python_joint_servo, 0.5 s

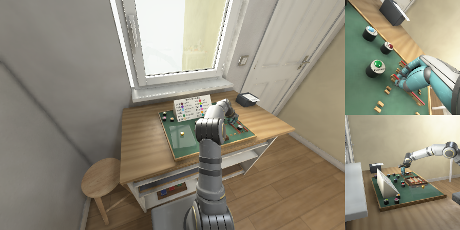R joints 13 41 -36 75 -14 43 61, 464 -410 33, 0 -9 -100, 2 -100 9, 0, tips 13 33 104, 17 45 105, 3 44 106. Torso joints 385. Base. Camera 22 134 569, 75 -22 -63, -28 -96 0
arm.servo_j([0.233, 0.724, -0.623, 1.313, -0.252, 0.742, 1.073])
arm.gripper.move(0.000)
arm.move_thumb(0.013, 0.033, 0.104)
arm.move_index(0.017, 0.045, 0.105)
arm.move_middle(0.003, 0.044, 0.106)
torso.move(0.385)
base.move(0.000, 0.000, 0.000)

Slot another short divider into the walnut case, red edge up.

arm.servo_j([0.197, 0.662, -0.637, 1.325, -0.267, 0.792, 1.068])
arm.move_thumb(0.014, 0.044, 0.100)
arm.move_index(0.017, 0.039, 0.102)
arm.move_middle(0.003, 0.039, 0.103)
